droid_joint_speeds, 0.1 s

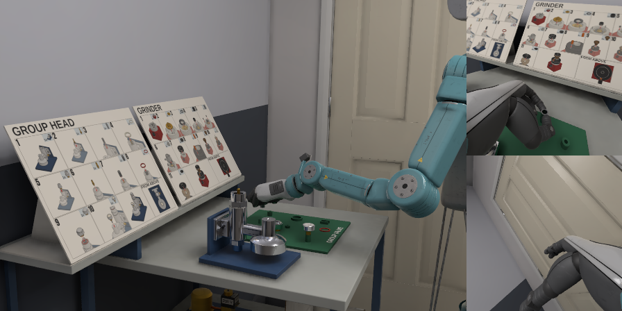R joints -45 14 57 144 59 -8 66, 311 -463 362, 94 33 -1, 32 -89 32, 96, tips 15 -12 123, 21 106 124, 4 106 125. L joints 12 31 -12 94 4 -39 95, 576 330 58, 61 -46 -64, -61 -79 0, 2, tips 18 -34 106, 18 -58 108, 7 -43 69. Torso joints 340. Base. Camera -304 1555 485, 62 -76 -19, -78 -63 1

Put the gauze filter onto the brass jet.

[-0.01, 0.00, 0.00, -0.01, 0.00, 0.01, 0.00, 0.00, 0.000, 0.000, 0.000, 0.000, 0.000, 0.000, 0.000, 0.000, 0.000, -0.26, 0.28, 0.39, 0.58, 0.09, -0.51, 0.20, 1.00, 0.000, 0.000, 0.000, 0.000, 0.000, 0.000, 0.000, 0.000, 0.000, 0.000, 0.000, 0.000, 0.00]
